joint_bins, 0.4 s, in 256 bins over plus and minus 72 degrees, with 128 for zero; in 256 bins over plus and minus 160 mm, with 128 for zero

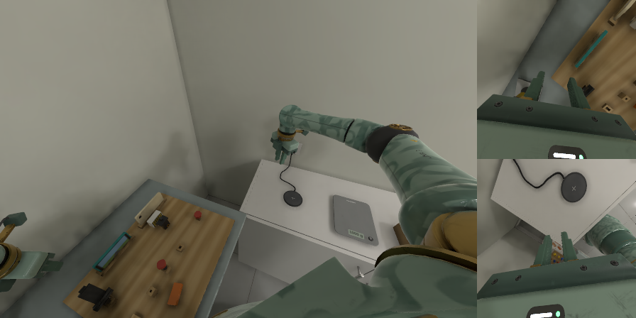R joints 74 55 -81 72 111 -97 132, 509 -421 1050, 1 0 -100, -100 -9 -1, 20. L joints 49 70 -62 117 82 -93 52, 421 375 1046, 28 13 -95, -35 -91 -23, 46. Torso joints 483. Base. Camera 103 -34 1527, 68 -31 -67, -41 -91 0

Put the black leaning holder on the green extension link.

128 128 128 128 128 128 128 46 128 125 127 127 145 121 181 107 128 128 128 128
